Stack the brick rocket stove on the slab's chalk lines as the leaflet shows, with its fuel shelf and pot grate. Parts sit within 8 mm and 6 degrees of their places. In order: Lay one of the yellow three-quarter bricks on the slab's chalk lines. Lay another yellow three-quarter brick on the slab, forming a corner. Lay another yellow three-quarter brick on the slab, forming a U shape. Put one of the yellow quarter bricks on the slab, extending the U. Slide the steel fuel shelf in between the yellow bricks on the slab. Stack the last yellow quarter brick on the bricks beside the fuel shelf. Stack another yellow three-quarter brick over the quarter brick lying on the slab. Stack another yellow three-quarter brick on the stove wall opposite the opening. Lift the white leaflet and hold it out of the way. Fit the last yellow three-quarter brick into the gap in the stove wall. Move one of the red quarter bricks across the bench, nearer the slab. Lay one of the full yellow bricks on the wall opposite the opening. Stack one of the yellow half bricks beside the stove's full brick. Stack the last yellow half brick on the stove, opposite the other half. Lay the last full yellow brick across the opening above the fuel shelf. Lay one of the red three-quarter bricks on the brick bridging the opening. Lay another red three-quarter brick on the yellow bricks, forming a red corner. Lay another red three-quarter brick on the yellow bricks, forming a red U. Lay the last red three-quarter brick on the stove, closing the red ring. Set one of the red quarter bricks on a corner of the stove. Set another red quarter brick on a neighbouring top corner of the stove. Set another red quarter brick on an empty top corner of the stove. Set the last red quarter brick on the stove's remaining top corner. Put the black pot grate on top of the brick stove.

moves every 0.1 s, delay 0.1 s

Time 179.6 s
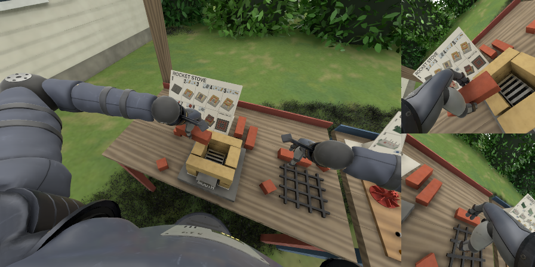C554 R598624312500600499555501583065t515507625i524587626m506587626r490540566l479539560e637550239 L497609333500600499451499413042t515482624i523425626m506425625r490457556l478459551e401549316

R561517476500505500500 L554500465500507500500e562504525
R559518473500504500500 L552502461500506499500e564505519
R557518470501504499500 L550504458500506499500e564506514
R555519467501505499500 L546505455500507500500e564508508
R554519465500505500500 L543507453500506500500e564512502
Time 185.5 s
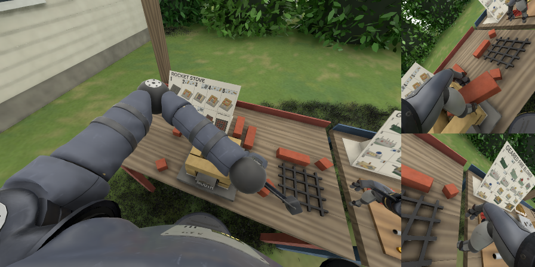C553 R655644280500600499567501574065t515507625i524587626m506587626r490540566l479539560e633552194 L544616291499600500434499425042t515482624i525425625m506425625r490457556l478459551e468559326

hold
hold
hold
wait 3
R494497504 L495495504
R488495509500499500500 L489492510
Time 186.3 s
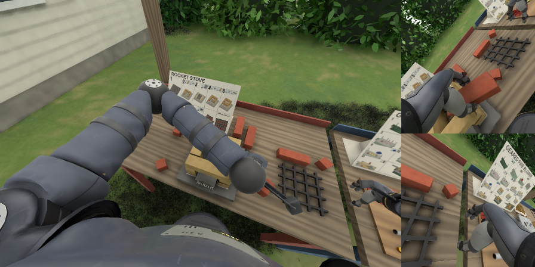C554 R655644280500600499567501574065t515507625i524587626m506587626r490540566l479539560e633552194 L544616291499600500434499425042t515482624i525425625m506425625r490457556l478459551e468559326

R478491517500498500500 L480489519
R468487524500497500500 L471487527
R457483530500497500500 L462487536e442485506
R449481533500496500500 L455488542e432484500
R445480533500496500500 L452490545t505463488i497519495m499518494e427486493
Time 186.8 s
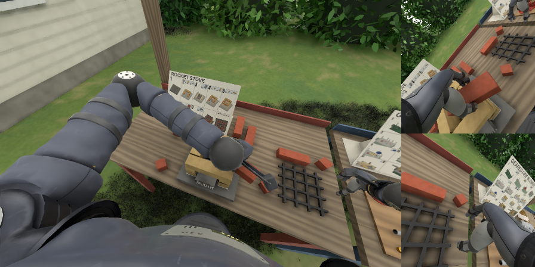C553 R641638291500600499564501577065t515507625i524587626m506587626r490540566l479539560e635552201 L532611303499600500434500425042t515482624i525425625m506425625r490457556l478459551e448554330

R444480531500496500500 L452494546e427490486
R443481528500496500500 L452498545e431494480
R441481525500495500500 L452500545e438497476
R440482522500495500500 L453504546t503462487i498520495m500518494e446496472
R439483518500496500500 L454506545
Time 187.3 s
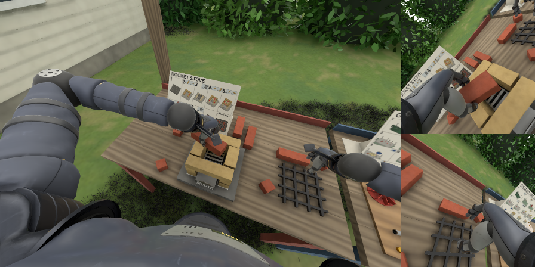C554 R610628307501600499558500582065t515507625i524587626m506587626r490540566l479539560e639552224 L506610328499600500433499425042t517482625i524425625m506425625r490457556l478459551e410550321

R437484514500496500500e490495560 L460506538
R436485511499495501500e484494562 L467506531
R436485508500495501500e477494561 L477505521
R436487503500495500500e472495561 L487503513
R435488499500495500500e464496561 L495500506
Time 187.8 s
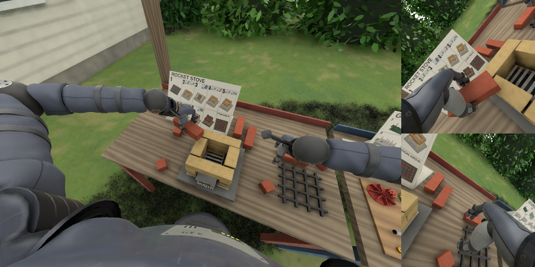C554 R575619315500600499551500586065t515507625i524587626m506587626r490540566l479539560e632549257 L486614348500600499434499425042t516482624i524425625m506425625r490457556l478459551e393550310

R434490495500495500500e457500559
R435495491500496500500e452505555 L500497499
R435499489500496501500e445508550 Lt502462487
R436505486500495501500e439511544
R439509483500495500500e435506538
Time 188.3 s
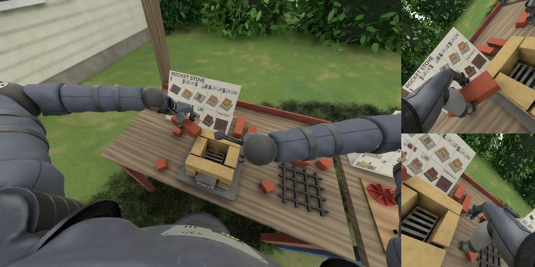C554 R539615312501600500543500590065t515507625i524587626m506587626r490540566l479539560e607550289 L484614349499600500434499425042t516482624i524425625m506425625r490457556l478459551e392550309

R447511483500496500500e439502529
R457511485499497500500e450505519 L500498499
R471509489
R483505493500499501500
R493503496
